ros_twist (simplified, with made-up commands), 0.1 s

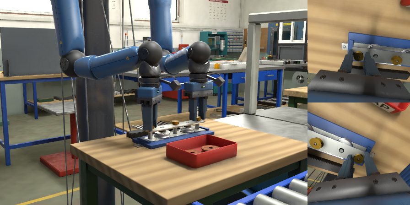R 412 -85 941, 0 0 -100, 56 -83 0, 32. L 412 123 942, 0 0 -100, -5 -100 0, 31. Base. Camera 1235 -698 1191, -78 60 -17, 61 80 0

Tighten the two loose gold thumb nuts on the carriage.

right_twist: {linear: {x: 0.000, y: 0.000, z: 0.000}, angular: {x: 0.00, y: 0.00, z: 0.00}}
right_gripper: {position: 0.039}
left_twist: {linear: {x: 0.000, y: 0.000, z: 0.000}, angular: {x: 0.00, y: 0.00, z: 0.00}}
left_gripper: {position: 0.038}
cmd_vel: {linear: {x: 0.000, y: 0.000}, angular: {z: 0.00}}
